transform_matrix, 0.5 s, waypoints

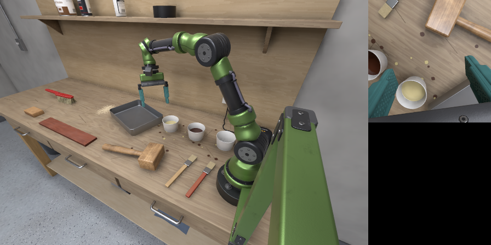R 419 -74 237, -19 19 -96, 72 70 0, 94. Camera 20 422 564, 38 -73 -57, -89 -46 0
matrix: -0.673 0.715 -0.189 0.419 0.688 0.699 0.194 -0.074 0.271 0.001 -0.963 0.237; gripper: 0.094

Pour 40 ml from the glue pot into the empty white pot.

matrix: -0.213 0.971 -0.107 0.401 0.872 0.238 0.428 -0.145 0.441 -0.002 -0.897 0.194
